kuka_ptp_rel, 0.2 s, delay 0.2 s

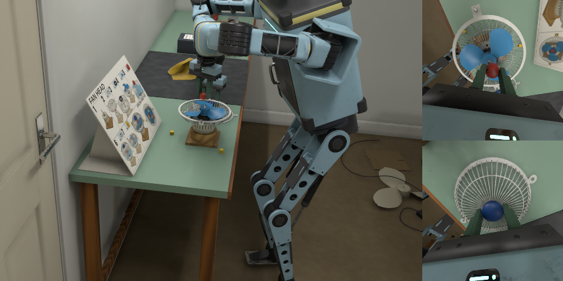R joints 106 39 -120 129 -114 68 -142, 315 -163 54, 0 0 -100, 85 -53 0, 45. L joints 123 19 -110 114 -84 71 139, 385 41 183, 1 0 -100, 74 -68 1, 28. Torso joints 463. Base. Camera 733 1821 991, -19 -86 -48, -98 18 6

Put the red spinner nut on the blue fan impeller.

R: PTP_REL {A1 0.00, A2 -0.11, A3 0.02, A4 0.07, A5 -0.03, A6 0.09, A7 0.18}
R: GRIP(35.1)
L: PTP_REL {A1 -0.05, A2 0.41, A3 -0.20, A4 0.69, A5 -0.79, A6 -0.45, A7 1.11}
L: GRIP(0.0)
